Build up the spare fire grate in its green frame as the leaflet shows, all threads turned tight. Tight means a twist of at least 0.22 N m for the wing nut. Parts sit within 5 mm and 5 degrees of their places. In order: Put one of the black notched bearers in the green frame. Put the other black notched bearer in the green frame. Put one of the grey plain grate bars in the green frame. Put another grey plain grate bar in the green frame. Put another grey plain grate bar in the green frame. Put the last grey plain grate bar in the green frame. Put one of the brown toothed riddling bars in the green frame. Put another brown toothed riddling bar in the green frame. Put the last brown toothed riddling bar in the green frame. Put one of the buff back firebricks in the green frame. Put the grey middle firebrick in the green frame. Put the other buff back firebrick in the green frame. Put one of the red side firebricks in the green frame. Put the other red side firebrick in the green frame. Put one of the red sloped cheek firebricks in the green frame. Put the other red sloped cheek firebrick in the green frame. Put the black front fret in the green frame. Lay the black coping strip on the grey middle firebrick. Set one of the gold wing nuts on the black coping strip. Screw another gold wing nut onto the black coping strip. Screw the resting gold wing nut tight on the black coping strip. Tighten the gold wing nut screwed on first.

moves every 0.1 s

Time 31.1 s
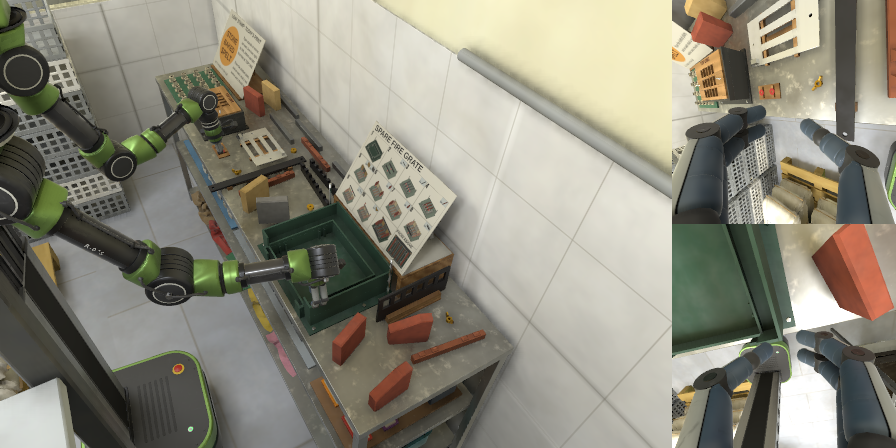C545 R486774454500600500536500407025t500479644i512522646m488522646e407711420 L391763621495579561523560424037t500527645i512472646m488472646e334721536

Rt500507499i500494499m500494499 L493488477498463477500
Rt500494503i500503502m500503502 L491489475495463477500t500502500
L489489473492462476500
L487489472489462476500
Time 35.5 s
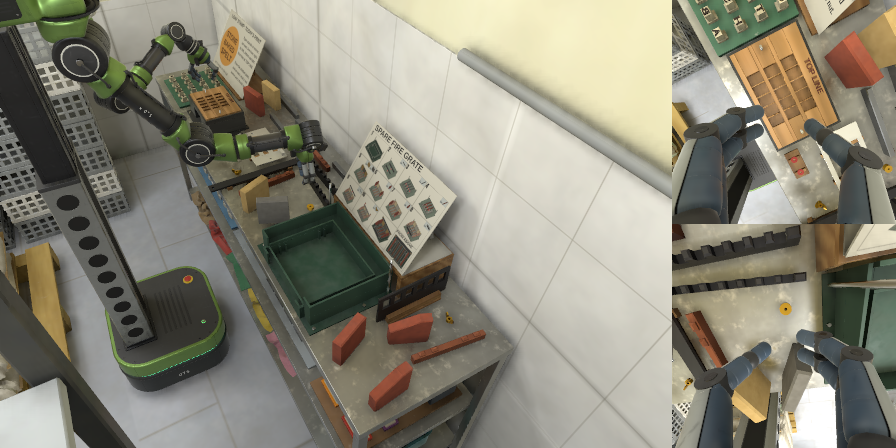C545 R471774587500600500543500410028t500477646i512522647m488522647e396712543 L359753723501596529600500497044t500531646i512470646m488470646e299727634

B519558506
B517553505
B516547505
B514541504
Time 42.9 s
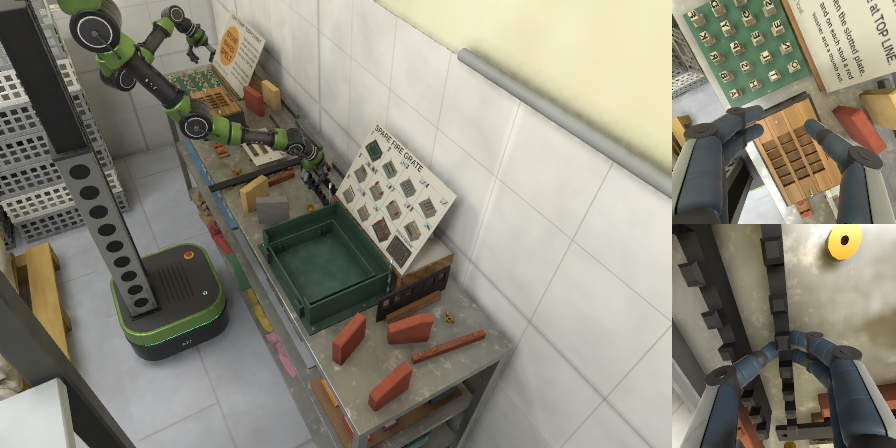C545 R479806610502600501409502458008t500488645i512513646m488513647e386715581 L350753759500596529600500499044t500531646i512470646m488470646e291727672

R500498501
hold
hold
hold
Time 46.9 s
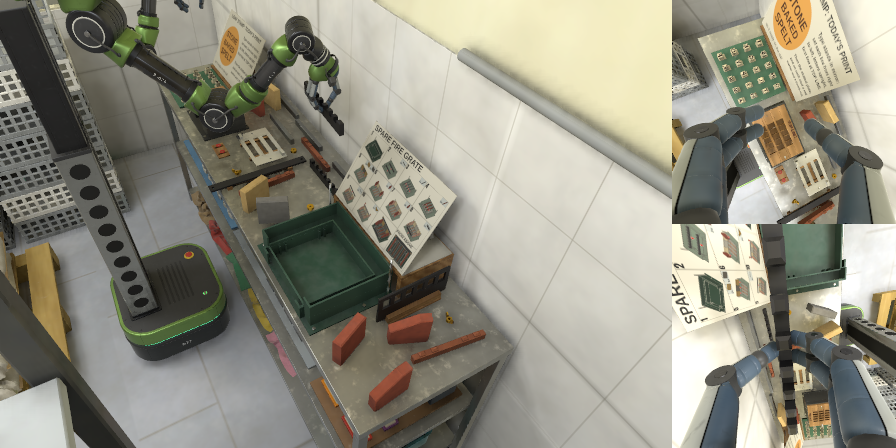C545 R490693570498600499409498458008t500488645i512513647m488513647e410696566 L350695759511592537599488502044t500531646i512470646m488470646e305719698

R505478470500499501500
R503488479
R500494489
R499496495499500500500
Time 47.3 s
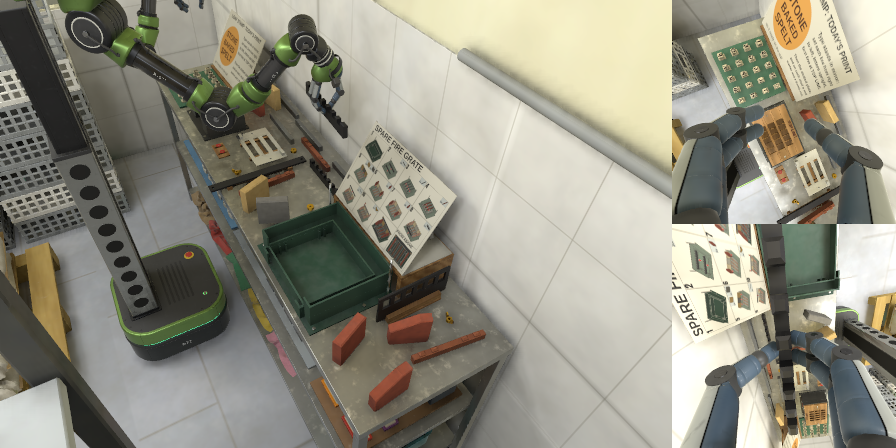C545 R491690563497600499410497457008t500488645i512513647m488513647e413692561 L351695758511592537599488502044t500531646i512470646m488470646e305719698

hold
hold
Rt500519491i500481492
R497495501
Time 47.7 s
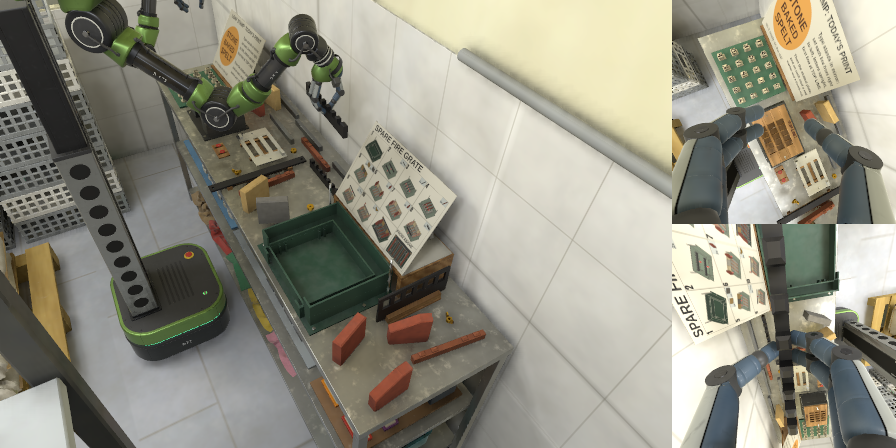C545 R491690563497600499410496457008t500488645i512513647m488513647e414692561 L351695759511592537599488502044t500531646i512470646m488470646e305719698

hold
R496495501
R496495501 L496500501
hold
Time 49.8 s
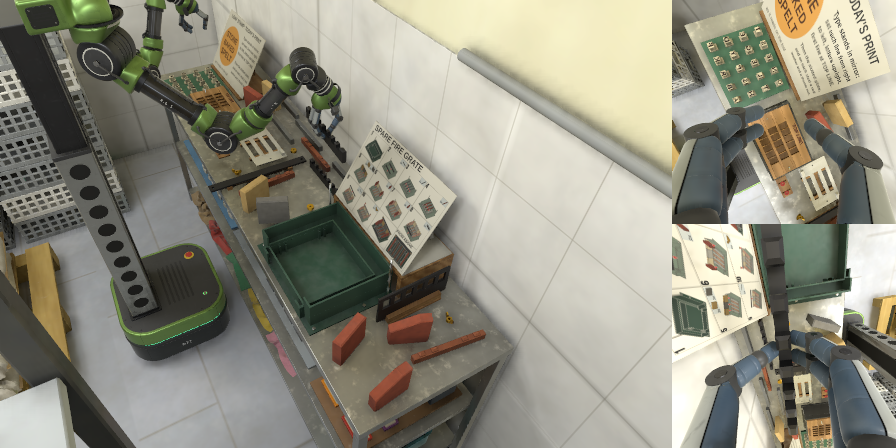C545 R491713563497600499410496457008t500488645i512513647m488513647e412713562 L350718759511592537599488502044t500531646i512470646m488470646e304740697

R498521501e502524501 L498526500e501526500
R497520501e503523501 L498525501e501526501
R497521501e502524501 L497526501e501526500
R497520500e502523500 L497525501e501525501
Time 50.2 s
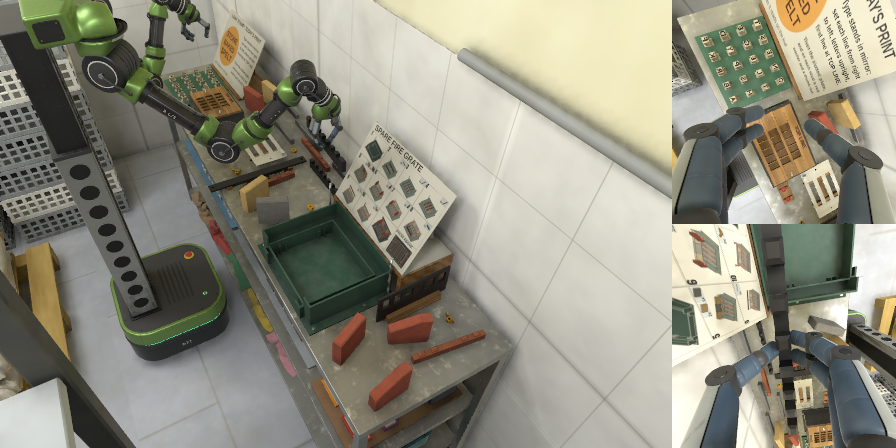C545 R491722563497600499410496457008t500488645i512513647m488513647e412722562 L350727759511592537599488502044t500531646i512470646m488470646e304749697

R498521500e502523500 L497525500e500526500
R498520500e502523500 L498524500e501525501
R498521500e502523501 L498524500e501525501
R498521501e502523501 L498524501e501525501
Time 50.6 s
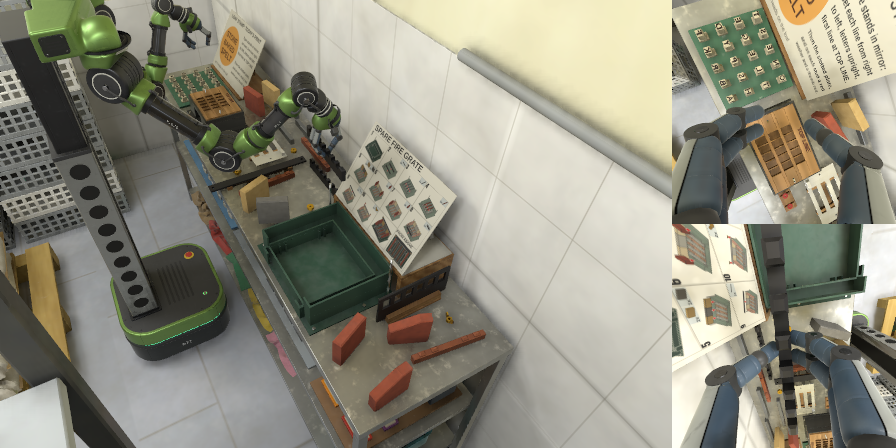C545 R491731563497600499410496457008t500488645i512513647m488513647e413731561 L350736759511592537599488502044t500531646i512470646m488470646e304758697

R498520501e502523501 L498524501e501525501
R498520501e502523501 L498525501e501525501
R498521500e502523500 L498526500e501526500
R498521500e502524500 L498526500e501526500
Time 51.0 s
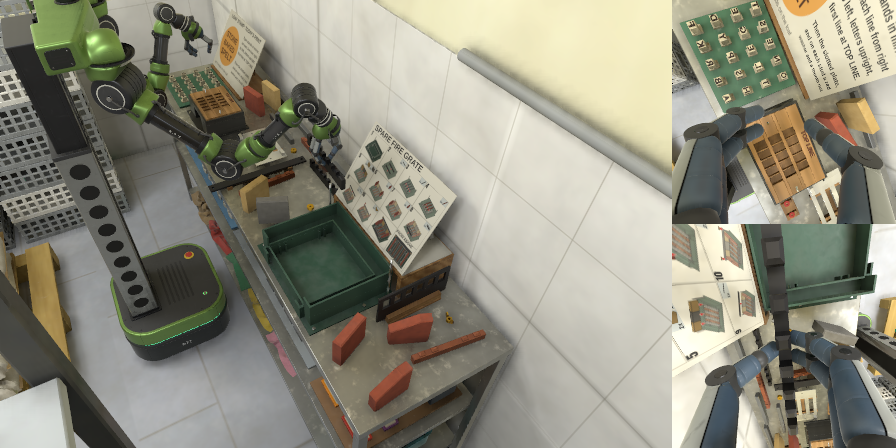C545 R491738563497600499410496457008t500488645i512513647m488513647e413740562 L350743759511592537599488502044t500531646i512470646m488470646e304767697

R498521500t500519491i500481490e502524500 L498525500e501526501
R498518501e503522500 L498522500e502525503
R498514501e505520500 L498518501e503522506
R498508501e503515500 L498512501e503516505
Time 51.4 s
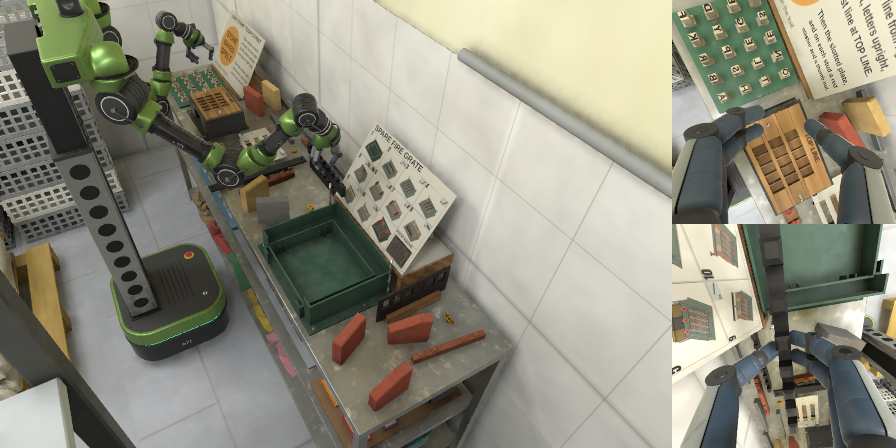C545 R491747563497600499410496457008t500487645i512512646m488513647e413748562 L350752759511592537599488502044t500531646i512470646m488470646e304775698

L498506501
hold
L497501500
hold
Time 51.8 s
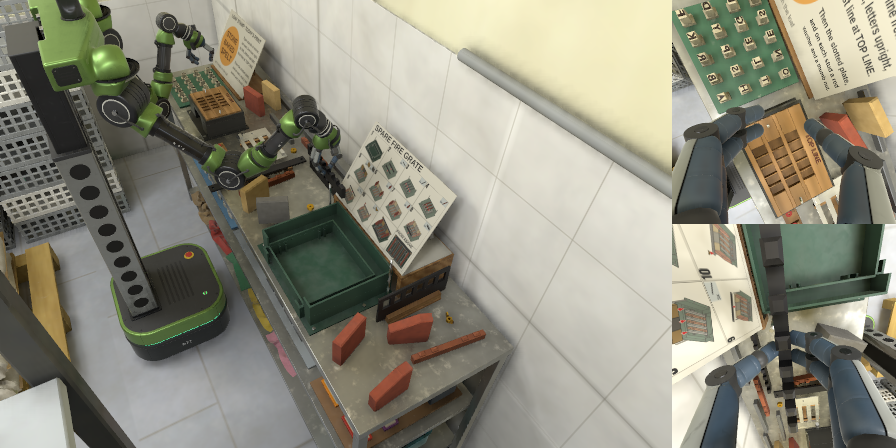C545 R491748563497600499410496457008t500487645i512512646m488513647e413750561 L350753759511592537599488502044t500531646i512470646m488470646e305777699

R498497500
hold
R498497499
R500498492
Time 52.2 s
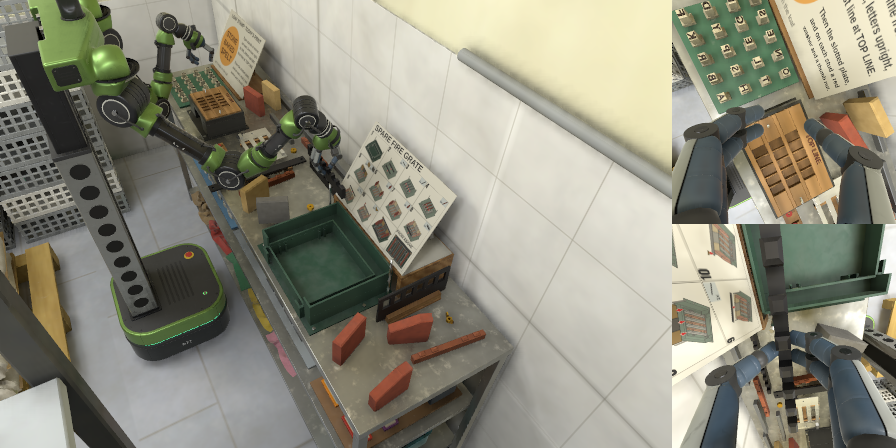C545 R491748563497600499410496457008t500487645i512512646m488513647e413750561 L350753759511592537599488502044t500531646i512470646m488470646e305777698

R503500482
R508506464500499501500
R513512449
R515519437499498502500
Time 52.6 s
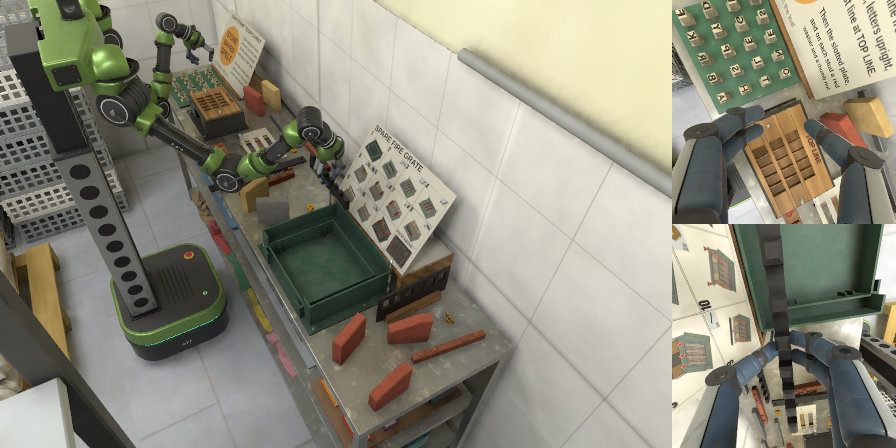C545 R494752550495600498410495456008t500487645i512512646m488513647e414749556 L350753759511592537599488502044t500531646i512470646m488470646e305777698

R516524435
R514528439499498501500
R513529447499498501500
R510530457499498501500
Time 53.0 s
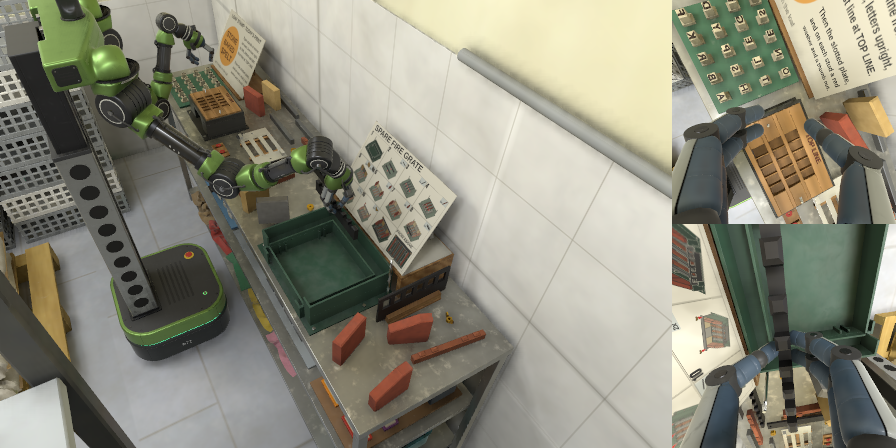C545 R500763529493600498411493454008t500487645i512512646m488512647e414745546 L350753759511592537599488502044t500531646i512470646m488470646e305777698

R508530465499498500500
R506530472499498500500 L498500501
R505530478
R503530485
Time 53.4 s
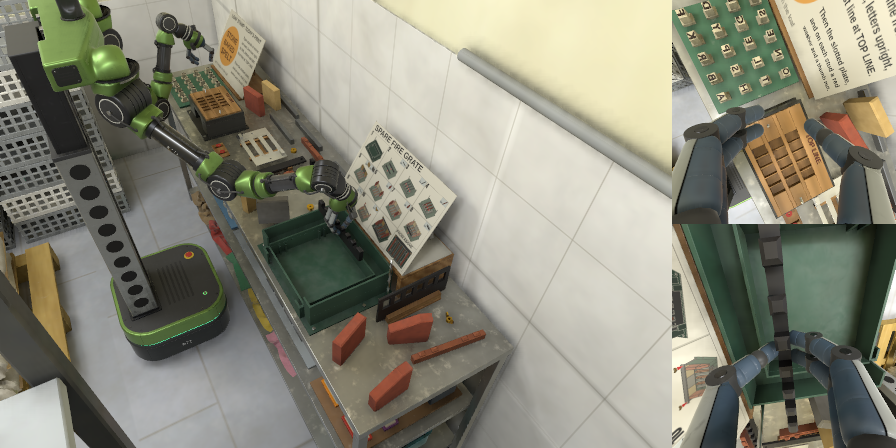C545 R503774520492600497412492452008t500487645i512512646m488512647e414743541 L350753759511592537599488502044t500531646i512470646m488470646e305777698

R501529490
R500526495
R499521497
R499514499
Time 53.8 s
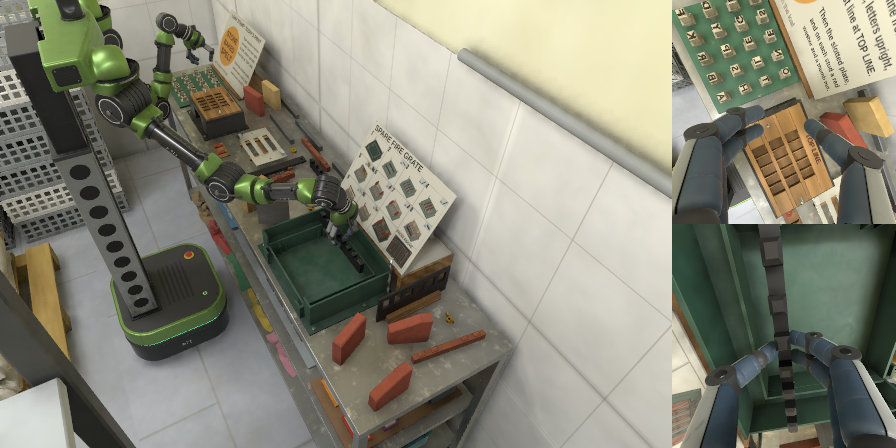C545 R504785517492600497412492452008t500487645i512512646m488512647e413745541 L350753759511592537599488502044t500531646i512470646m488470646e305777698

R498507500
R498501501
hold
hold
hold
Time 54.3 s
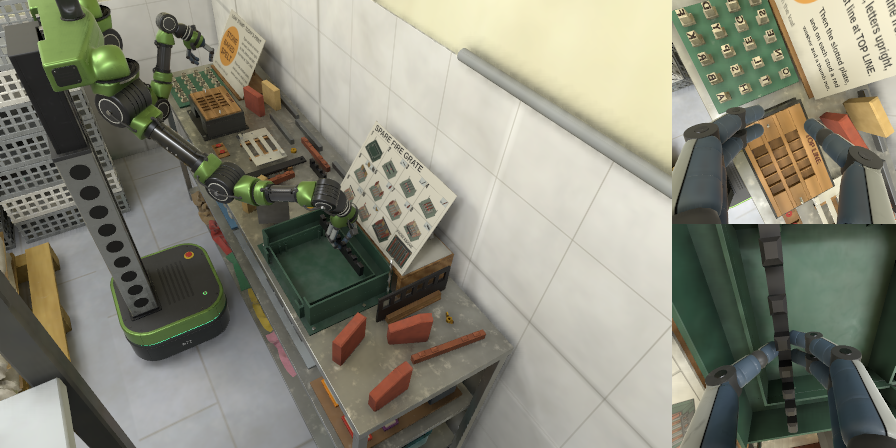C545 R504788517492600496412492452008t500487645i512512646m488512647e412745541 L350753759511592537599488502044t500531646i512470646m488470646e305777698

hold
hold
R499495500
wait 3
R497496500501499496500
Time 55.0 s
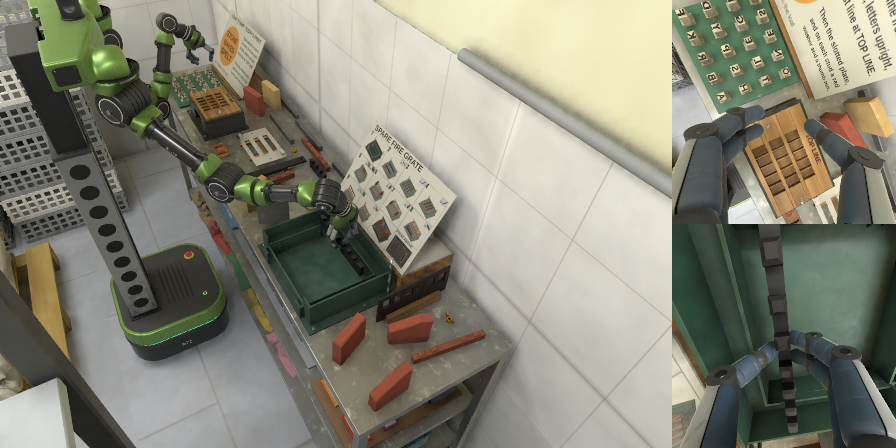C545 R504788517493600496412492452008t500487645i512512646m488512647e412745541 L350753759511592537599488502044t500531646i512470646m488470646e305777698

R497497499502499493500
R496501498501499493500
R497503499500500495500
R497504502
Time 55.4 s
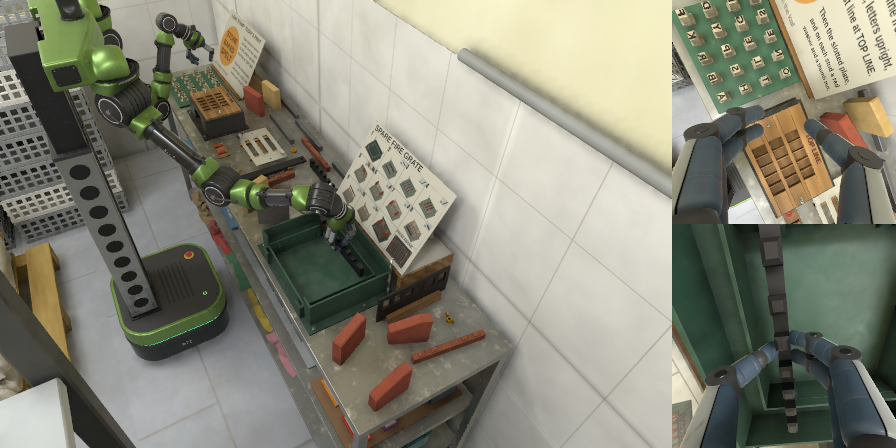C545 R504790516500600497413498452008t500487645i512512646m488512647e409749541 L350753759511592537599488502044t500531646i512470646m488470646e305777698

R497502504
R498501504501500501500
R498501502503500501500
R498503500503500501500
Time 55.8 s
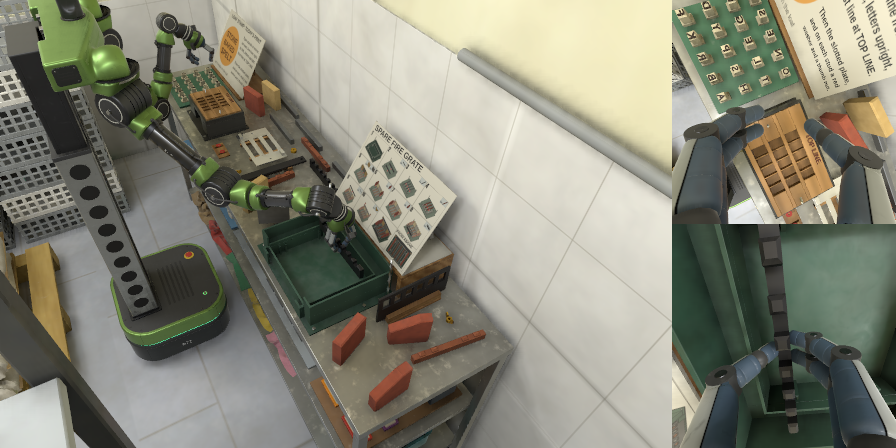C545 R504792517499600499412499452008t500487645i512512646m488512647e409750541 L350753759511592537599488502044t500531646i512470646m488470646e305777698

R498505500503500501500
R498508500
R499511500
R498514500501500499500
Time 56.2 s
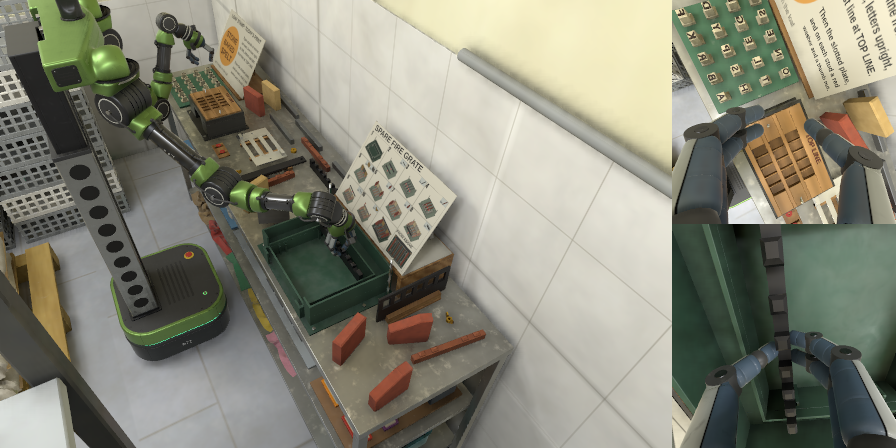C545 R504796517498600501412499452008t500487645i512512646m488512646e409749540 L350753759511592537599488502044t500531646i512470646m488470646e305777698

R498515500502500498500
R498515500502500497500
R498515501502500496500
R498510501502500495500
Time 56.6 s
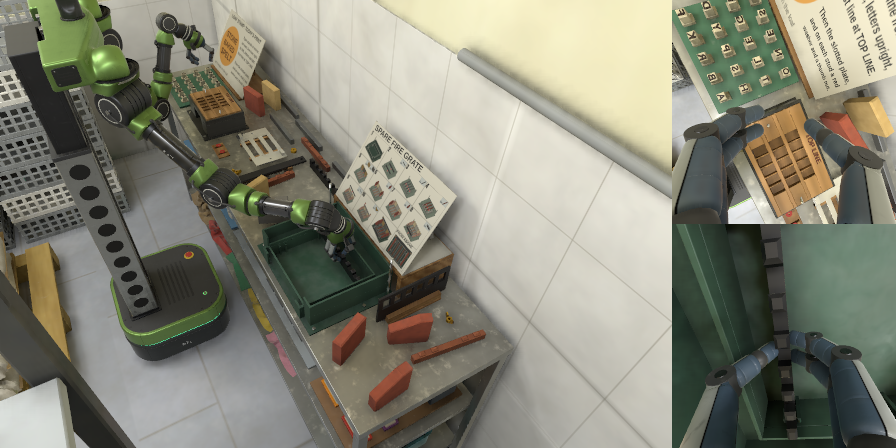C545 R503803516501600504412503452008t500487645i512512646m488512646e408750540 L350753759511592537599488502044t500531646i512470646m488470646e305777698

R498505501
hold
hold
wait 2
R499498501t500510496i500491497m500490496
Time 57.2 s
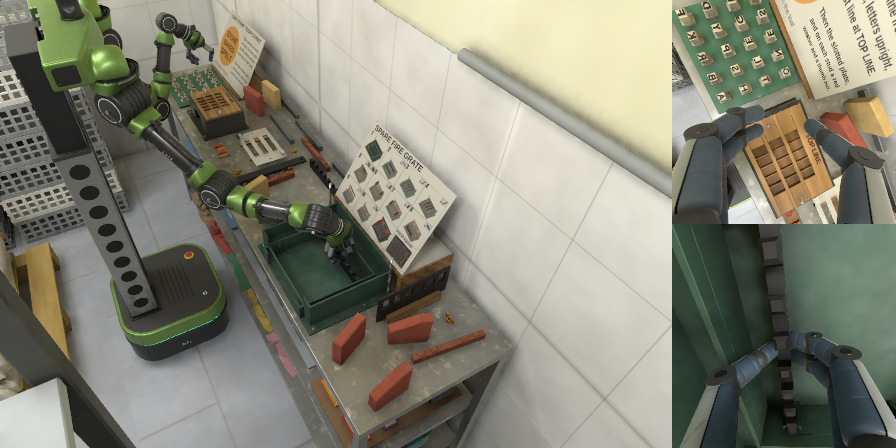C545 R503804517504600505413505452008t500487645i512512646m488512646e406752540 L350753759511592537599488502044t500531646i512470646m488470646e305777698

Rt500499500i500499500m500499500
Rt500498500i500501500m500501500
Rt500498500i500503500m500503500
Rt500497499i500503499m500504499
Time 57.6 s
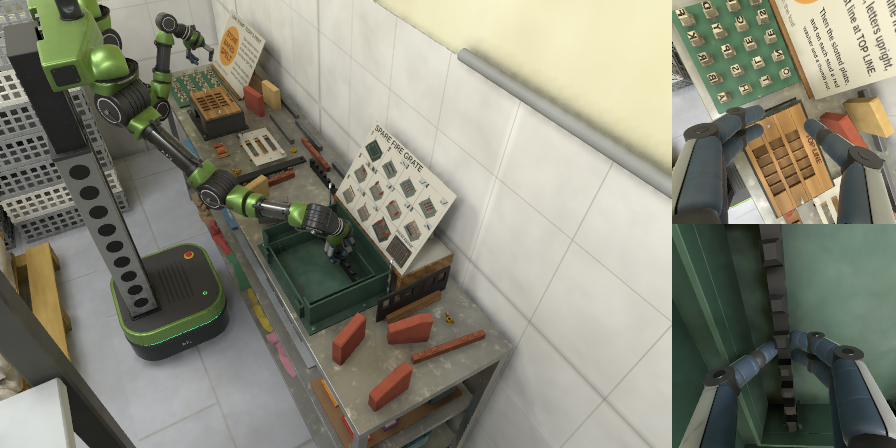C545 R503804517504600505413506452013t500485646i512515646m488515647e406752540 L350753759511592537599488502044t500531646i512470646m488470646e305777698

Rt500496500i500504500
Rt500495500i500503500m500503500
Rt500495500i500501500
R498501501t500495500
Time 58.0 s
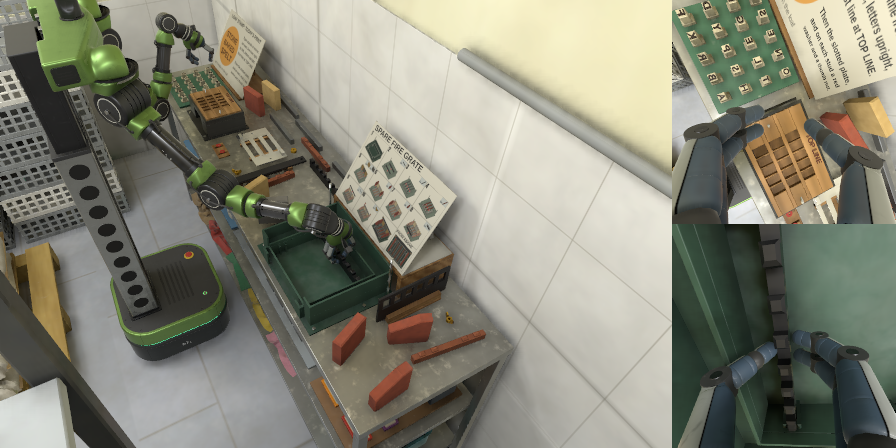C545 R503804516505600505413506452017t500483645i512517646m488518646e406752540 L350753759511592537599488502044t500531646i512470646m488470646e305777698

Rt500494501
R498501501
R498501501
R498496501t500495501
R498488501t500495501
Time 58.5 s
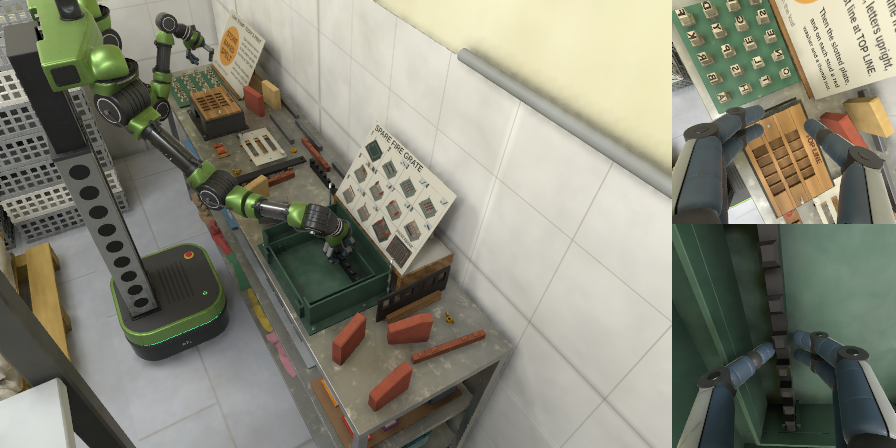C545 R503804516505600505413506452020t500481645i512517646m488518647e406752539 L350753759511592537599488502044t500531646i512470646m488470646e305777698

R498471502t500491501i500504500m500504500
R498452504
R497437512t500499500
R495431524t500503499
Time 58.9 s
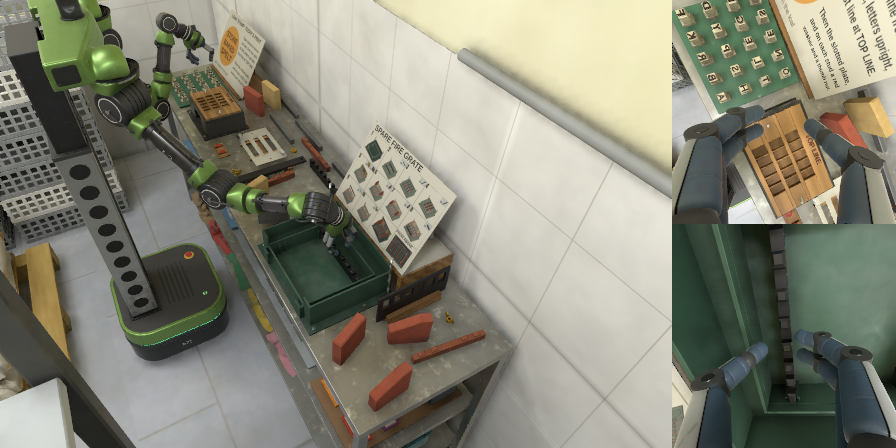C545 R503793517504600505413506452030t500473646i512520646m488521647e407751540 L350753759511592537599488502044t500531646i512470646m488470646e305777698

R493435539499501502500i500501500
R492442551t500502500
R492450561499501503500t500501500
R491458567499501503500
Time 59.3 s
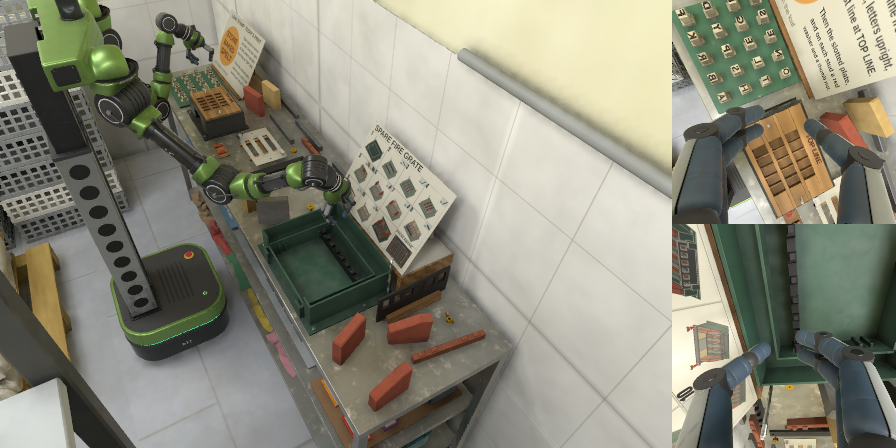C545 R501770533503600503412504453028t500477645i512521646m488522647e409751546 L350753759511592537599488502044t500531646i512470646m488470646e305777698

R490464571498500503500
R490469573498500503500
R490474575498500503500
R490478576498500503500
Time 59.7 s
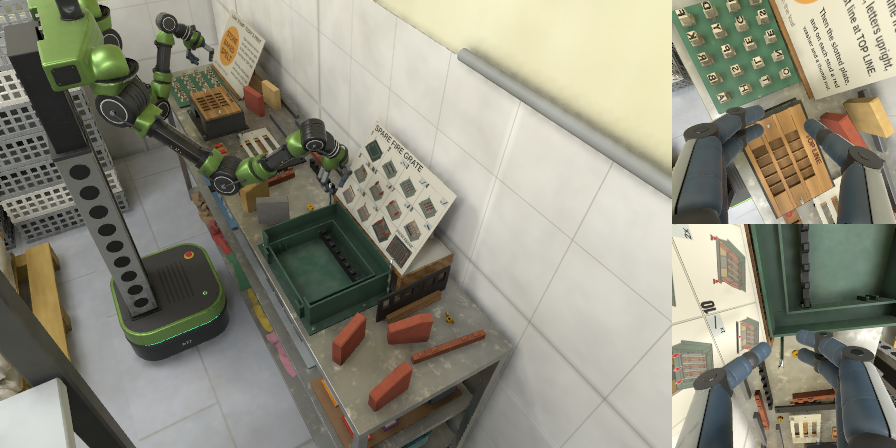C545 R498759558500600501412500453028t500477645i512521646m488522647e412752558 L350753759511592537599488502044t500531646i512470646m488470646e305777698

R490483577498500503500
R490486578498499503500
R490490578499499503500
R490494578499499503500
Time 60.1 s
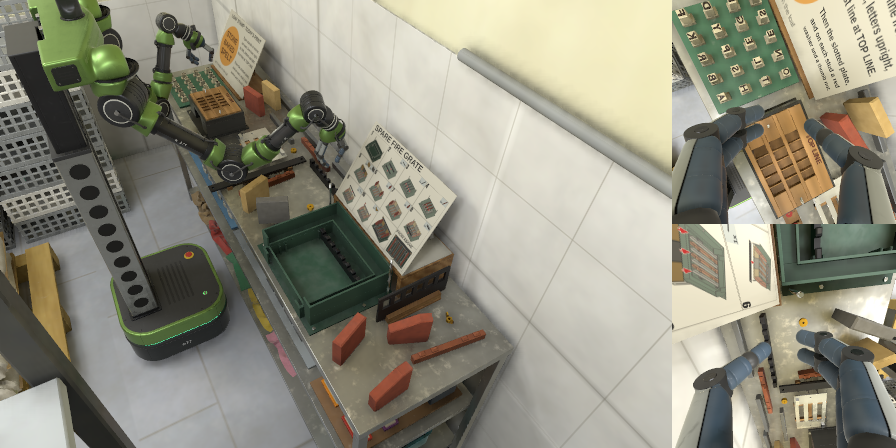C545 R495754584496600498412496452028t500477645i512521646m488522647e413750573 L350753759511592537599488502044t500531646i512470646m488470646e305777698

R490501578498498503500
R490508578496496502500
R491522568496496501500
R492541550497497500500
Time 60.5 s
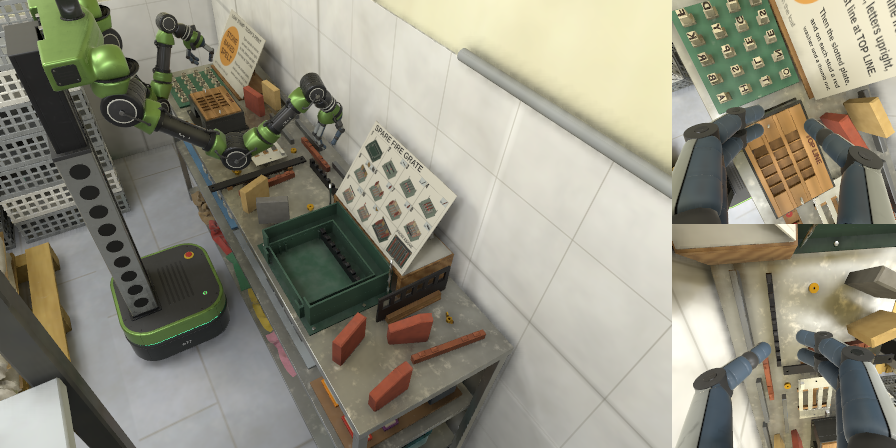C545 R492756611493600494414491450028t500477645i512521646m488522647e412749587 L350753759511592537599488502044t500531646i512470646m488470646e305777698

R495560529
R497571512500500500500
R499571502501502500500
R499565499502503501500
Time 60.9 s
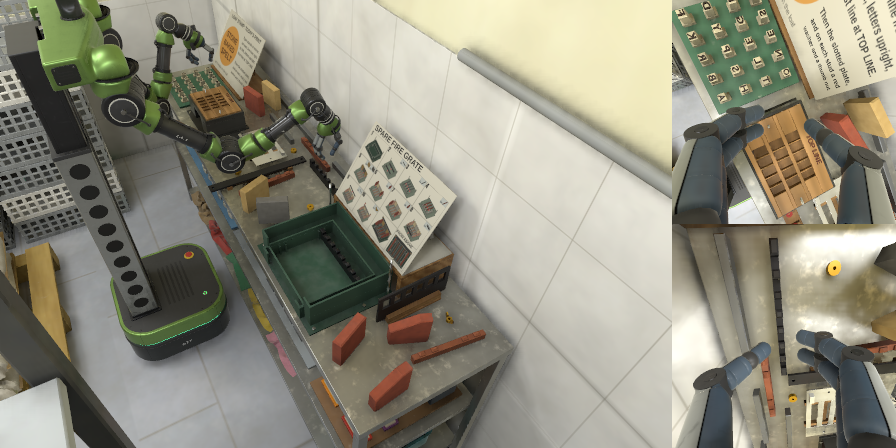C545 R490778618493599493414490449028t500477645i512521646m488522647e404757589 L350753759511592537599488502044t500531646i512470646m488470646e305777698

R499551499503503501500
R499536499
R499521499
hold
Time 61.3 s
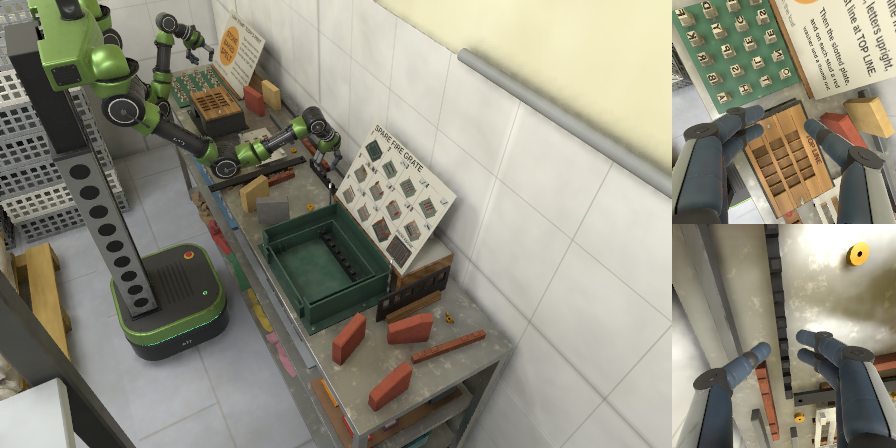C545 R490792618491600495413490451028t500477645i512521646m488522647e401761587 L350753759511592537599488502044t500531646i512470646m488470646e305777698

hold
R499500499
hold
hold
R499499500500501500500
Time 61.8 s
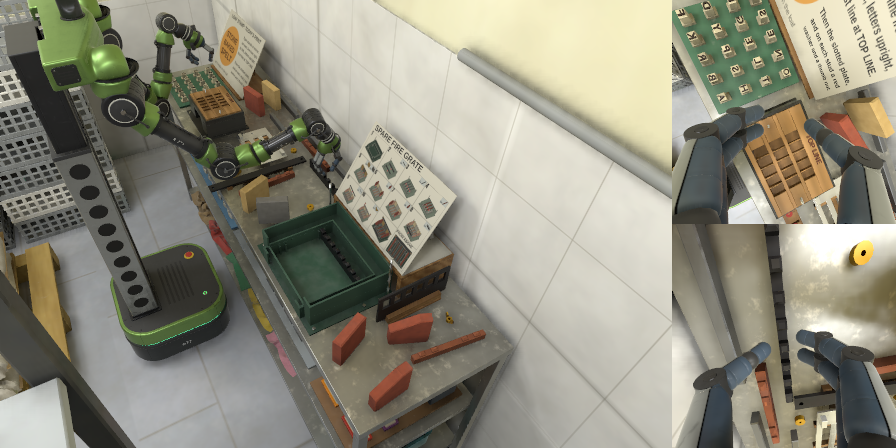C545 R490794618492600496413491451028t500477645i512521646m488522647e400761587 L350753759511592537599488502044t500531646i512470646m488470646e305777698

R499500500
R499504499
R498509499
R498516499
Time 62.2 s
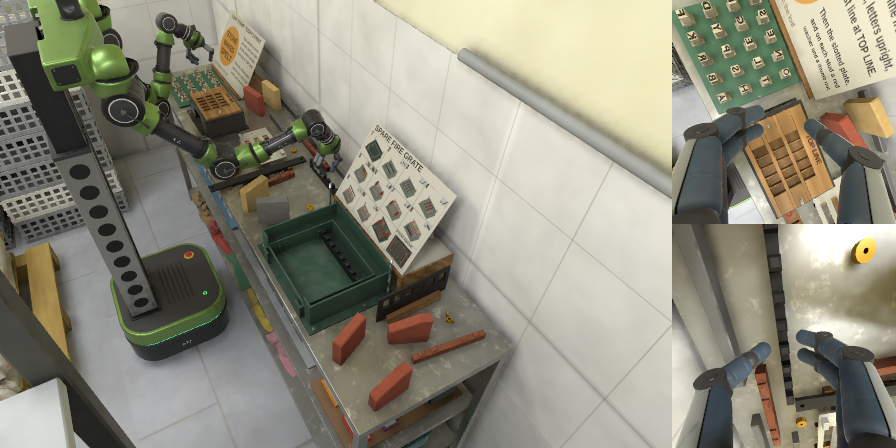C545 R490796618491600496413490452028t500477645i512521646m488522647e400761587 L350753759511592537599488502044t500531646i512470646m488470646e305777698

R498521499
R499524499
R499523499t500504500i500497500m500497500
R499518499t500504499i500498500m500497499
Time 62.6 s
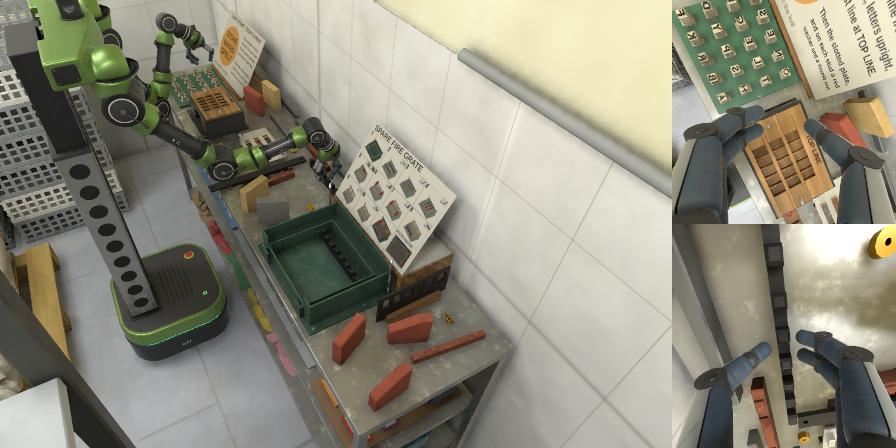C545 R490804618491600495413490452025t500478645i512520646m488521647e398763586 L350753759511592537599488502044t500531646i512470646m488470646e305777698

R499512499t500503500m500497500
Rt500504498i500497499m500496499
Rt500509497i500493498m500493498
Rt500501500i500499500m500499500
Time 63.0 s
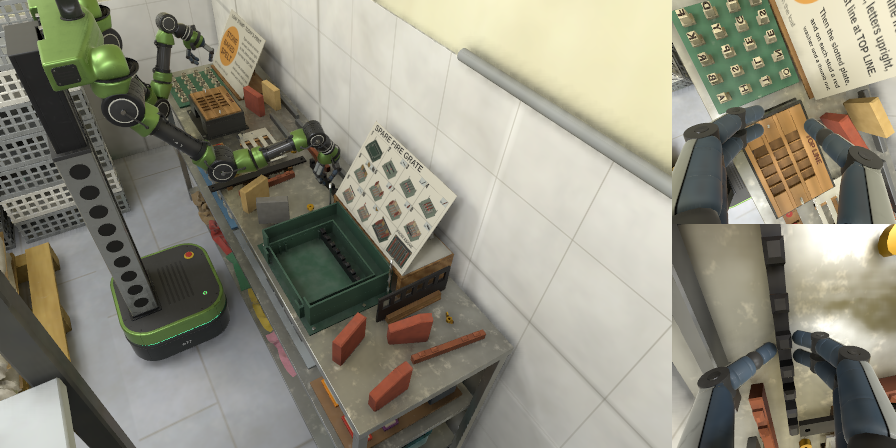C545 R490806618491600495413490452014t500485643i512516645m488516645e398763586 L350753759511592537599488502044t500531646i512470646m488470646e305777698

Rt500503500i500498500m500498500
Rt500495502i500499501m500498501
Ri500498501m500497501
Ri500497501m500497501
Ri500497501m500496501
Ri500496500m500501500
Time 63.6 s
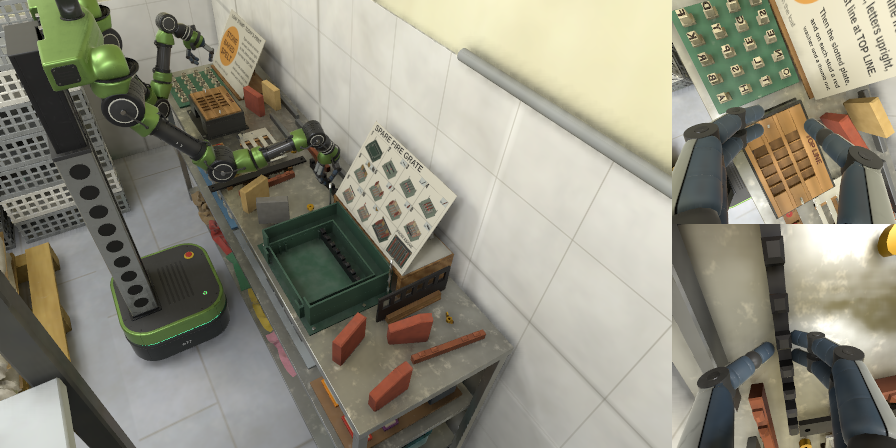C545 R490806618491600495413490452016t500480645i512514647m488514647e398763586 L350753759511592537599488502044t500531646i512470646m488470646e305777698

Ri500495500
Rt500505498i500496498m500494497
Rt500513495i500490495m500487495
Rt500520491i500484492m500482493
Rt500518492i500485493m500484493
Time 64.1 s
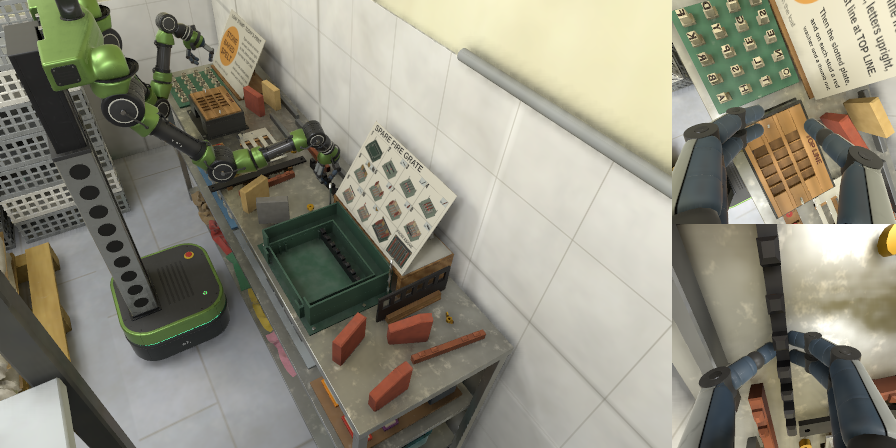C545 R490806618491600495413490452009t500485643i512511646m488511646e398763586 L350753759511592537599488502044t500531646i512470646m488470646e305777698

R500499500
Rm500484493
hold
hold
R499494500
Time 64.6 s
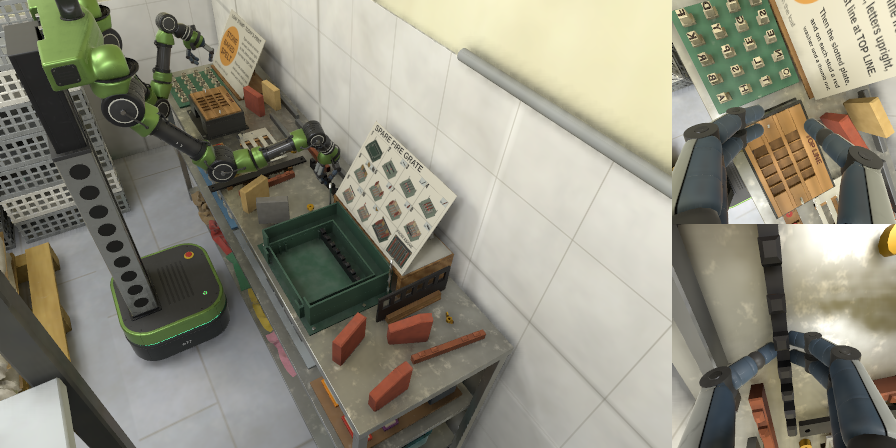C545 R490806618491600495413490452008t500485643i512511646m488511646e398763586 L350753759511592537599488502044t500531646i512470646m488470646e305777698

R499489500
R499478499499499499500
R498467499498498499500
R495459497
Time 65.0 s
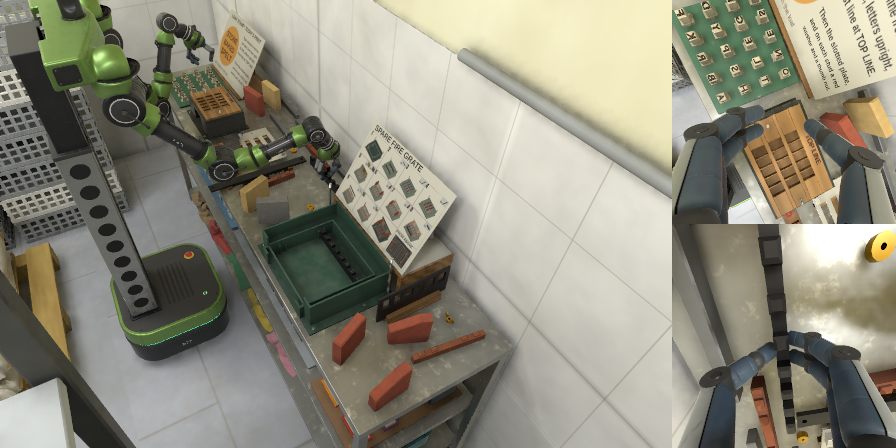C545 R490800618492599494413490451008t500485643i512511645m488510646e398763586 L350753759511592537599488502044t500531646i512470646m488470646e305777698

R491453495499498499500
R487453492
R483454489
R477457485
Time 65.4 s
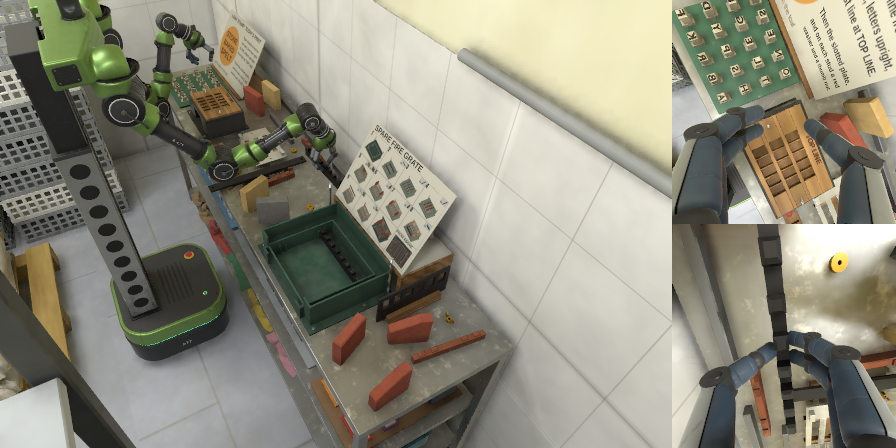C545 R487788616493600493414491450008t500485643i512510646m488510646e398763586 L350753759511592537599488502044t500531646i512470646m488470646e305777698

R471457482
R462457476
R454458471
R447462466501500501500
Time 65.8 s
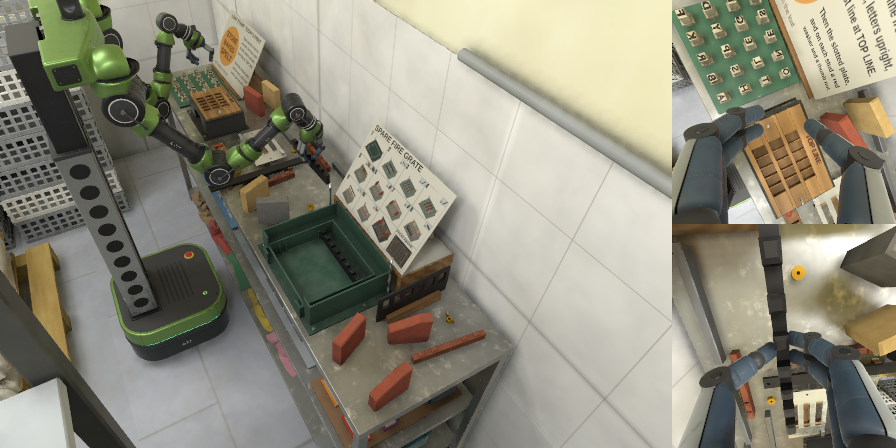C545 R473772607494600494414491450008t500485643i512511646m488510646e395766583 L350753759511592537599488502044t500531646i512470646m488470646e305777698

R444467465
R446476466
R452485470500500500500
R465495478
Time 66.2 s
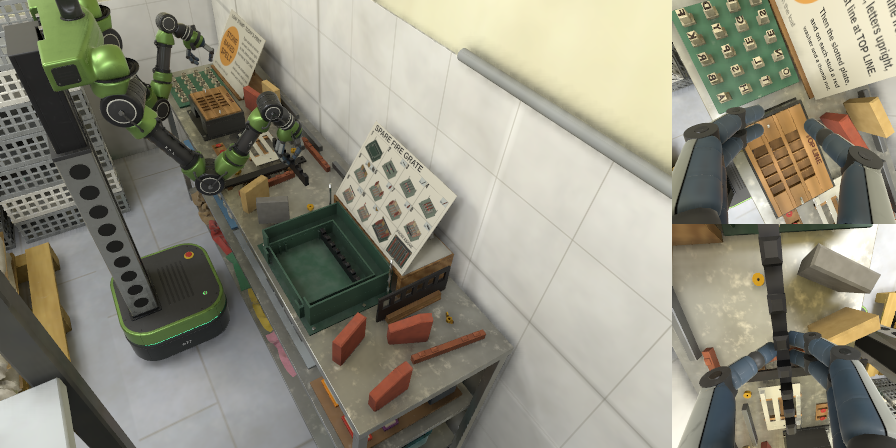C545 R456765596494600495414492450008t500485643i512511646m488510646e388772578 L350753759511592537599488502044t500531646i512470646m488470646e305777698

R477501486
R489502493
R495501497
hold
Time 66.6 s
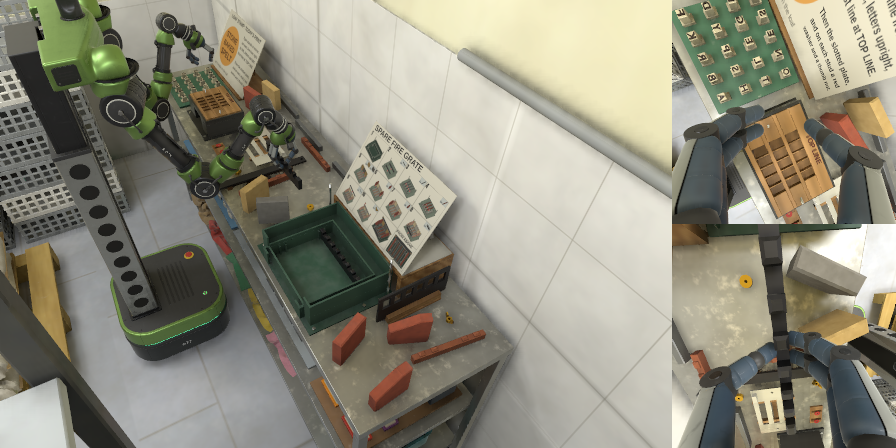C545 R452767593494600494414492450008t500485643i512511646m488510646e384774576 L350753759511592537599488502044t500531646i512470646m488470646e305777698

hold
hold
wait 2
R499497499
R499498499i500487494m500483492
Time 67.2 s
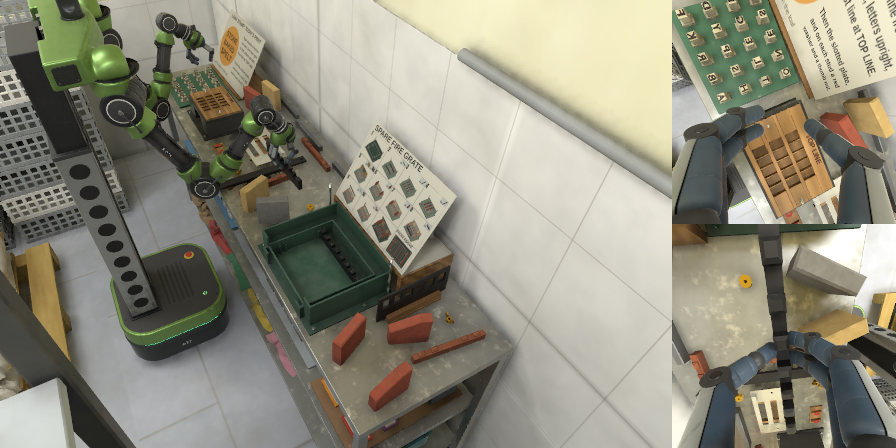C545 R452767593493600494414491450008t500485643i512511646m488510646e384774576 L350753759511592537599488502044t500531646i512470646m488470646e305777698

hold
R499497499
hold
hold
B500498500
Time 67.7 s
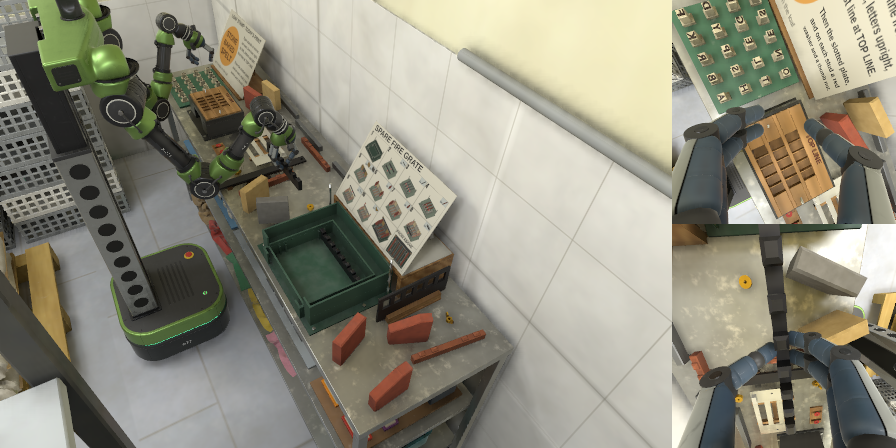C545 R452768593493600494414491450008t500485643i512511646m488510646e384774576 L350753759511592537599488502044t500531646i512470646m488470646e305777698

B500490500
B500479500
B501467501
B501457501
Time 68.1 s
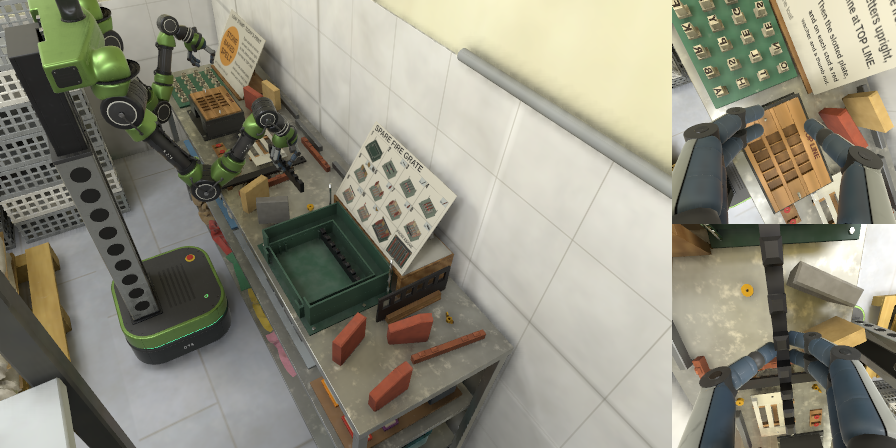C545 R455767588494600494414491450008t500485643i512511646m488510646e387774570 L353754754511592537599487502044t500531646i512470646m488470646e308777692

B501448500
B500441500
B501436501
R498496500 B501432501
